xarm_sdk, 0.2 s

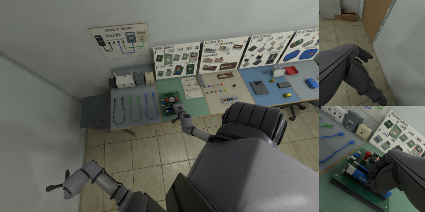R 271 -362 59, 20 -8 -98, 73 -65 21, 0, tips 15 39 123, 21 54 125, 5 53 125, -12 43 55, -28 40 51. L 501 403 216, 75 17 -64, 52 -75 41, 96, tips 15 12 123, 26 -105 124, 5 -106 125, -16 -106 122, -40 -102 103. Base. Camera 193 -46 926, 21 -29 -93, -81 -59 0
right.set_servo_cartesian([270.5, -362.4, 58.6, 168.1, -4.1, 49.4])
right.set_gripper_position(0)
right.move_thumb(14.7, 38.6, 123.3)
right.move_index(21.1, 54.1, 124.6)
right.move_middle(5.0, 53.1, 124.5)
right.move_ring(-11.8, 42.7, 55.5)
right.move_little(-27.8, 40.3, 50.6)
left.set_servo_cartesian([501.1, 403.2, 215.9, 147.7, -40.3, 57.0])
left.set_gripper_position(850)
left.move_thumb(15.0, 12.0, 123.1)
left.move_index(25.9, -105.4, 124.4)
left.move_middle(5.0, -106.2, 125.3)
left.move_ring(-16.1, -106.3, 121.7)
left.move_little(-39.7, -102.0, 103.2)
base.move(0.0, 0.0, 0.0)

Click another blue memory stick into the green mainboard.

right.set_servo_cartesian([266.4, -360.5, 47.0, 168.3, -3.1, 49.4])
right.move_thumb(21.6, 81.5, 96.4)
right.move_index(19.1, 28.4, 109.8)
right.move_middle(5.0, 32.8, 112.4)
right.move_ring(-11.7, 42.7, 55.4)
right.move_little(-27.4, 39.6, 51.2)
left.set_servo_cartesian([500.5, 403.9, 215.6, 147.8, -40.3, 57.0])
